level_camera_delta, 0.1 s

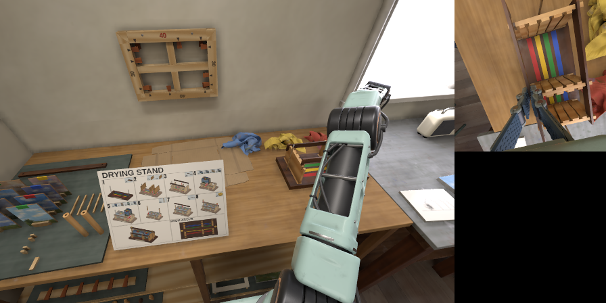R 491 569 615, -1 100 -1, -15 1 99, 5. Base. Camera 745, 0 67 75, 100 0 0

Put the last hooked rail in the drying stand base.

R501501501501501499495
